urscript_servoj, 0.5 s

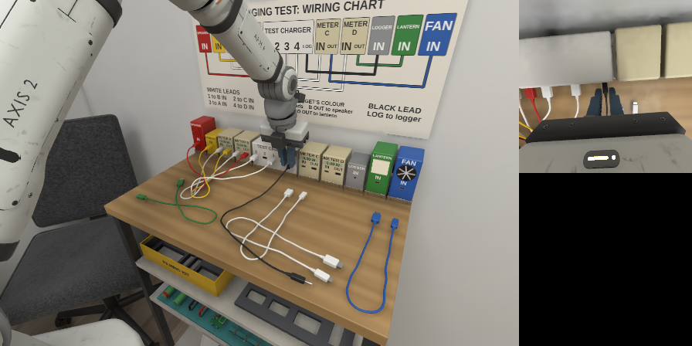R joints 46 38 93 2 35 -5, 506 -454 61, 19 -17 -97, -67 -74 0, 13. Torso joints 426. Base. Camera -108 -260 398, 85 -16 -50, -21 -98 -5
servoj([0.8009, 0.6585, 1.6205, 0.0299, 0.6076, -0.0860])
rq_move(225)
set_torso([0.426])
set_base([0.000, 0.000, 0.0000])

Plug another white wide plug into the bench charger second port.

servoj([0.8412, 0.5386, 1.7757, 0.0497, 0.5737, -0.1422])
rq_move(186)
set_base([0.000, 0.000, 0.0003])
